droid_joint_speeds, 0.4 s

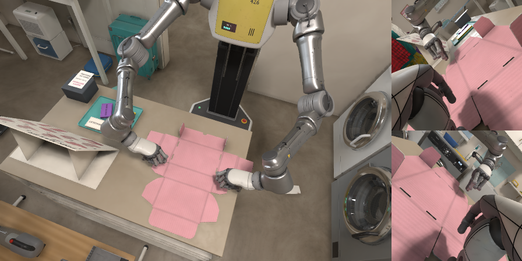R joints 54 35 -44 59 108 -65 -81, 739 -158 31, 13 24 -96, -5 97 24, 26, tips 15 22 122, 17 80 123, 7 47 80, -11 43 71. L joints 50 33 -38 64 99 -67 -76, 735 148 31, 14 -24 -96, 2 97 -24, 26, tips 15 -21 122, 17 -80 123, 7 -47 81, -11 -43 71. Torso joints 764. Base. Camera 1080 91 896, -53 -14 -84, -32 94 5

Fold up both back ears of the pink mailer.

[-0.01, -0.04, 0.00, -0.06, -0.01, 0.00, -0.05, 0.75, 0.000, 0.000, 0.000, 0.000, 0.000, 0.000, 0.000, 0.000, 0.000, 0.000, 0.000, 0.000, 0.00, -0.04, 0.00, -0.05, -0.01, 0.01, -0.04, 0.74, 0.000, 0.000, 0.000, 0.000, 0.000, 0.000, 0.000, 0.000, 0.000, 0.000, 0.000, 0.000, 0.000, 0.000, 0.000, 0.000]
